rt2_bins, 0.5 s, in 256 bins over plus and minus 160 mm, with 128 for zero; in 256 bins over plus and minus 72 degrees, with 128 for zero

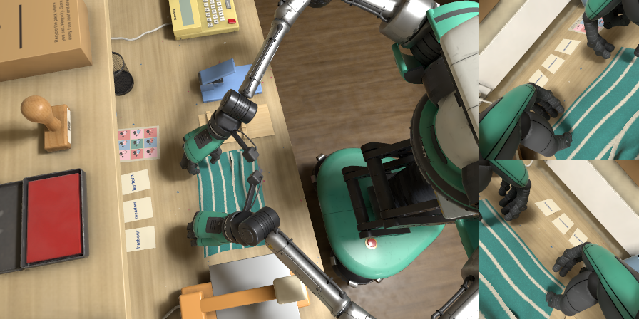R 655 -88 801, 0 1 -100, 96 28 1, 34, tips 15 22 124, 24 71 125, 6 71 125, -10 41 66, -22 39 60. L 654 75 796, 0 0 -100, -96 29 0, 34, tips 15 -23 124, 21 -71 126, 4 -71 125, -12 -72 121, -28 -74 109. Base. Camera 613 224 1651, -5 -34 -94, -99 15 0

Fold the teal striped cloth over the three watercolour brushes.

0 132 125 108 128 128 127 167 128 128 128 128 128 128 128 128 128 128 128 128 128 128 128 133 130 112 128 128 128 165 128 128 128 128 128 128 128 128 128 128 128 128 128 128 128 128 128 128
